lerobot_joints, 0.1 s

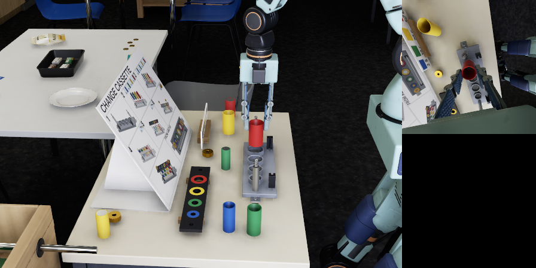R joints 20 25 -7 127 7 29 -122, 372 -168 906, 1 0 -100, -100 0 -1, 38. Torso joints 387. Base. Camera 408 1173 1548, 8 -89 -45, -100 -8 -2
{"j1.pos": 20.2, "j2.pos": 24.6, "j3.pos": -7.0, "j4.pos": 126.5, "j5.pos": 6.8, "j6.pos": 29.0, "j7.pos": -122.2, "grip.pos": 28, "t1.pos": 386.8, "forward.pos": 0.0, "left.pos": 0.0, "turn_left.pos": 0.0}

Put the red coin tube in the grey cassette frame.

{"j1.pos": 20.3, "j2.pos": 25.1, "j3.pos": -6.8, "j4.pos": 126.4, "j5.pos": 7.0, "j6.pos": 28.8, "j7.pos": -122.4, "grip.pos": 24, "t1.pos": 386.7, "forward.pos": 0.0, "left.pos": 0.0, "turn_left.pos": 0.0}
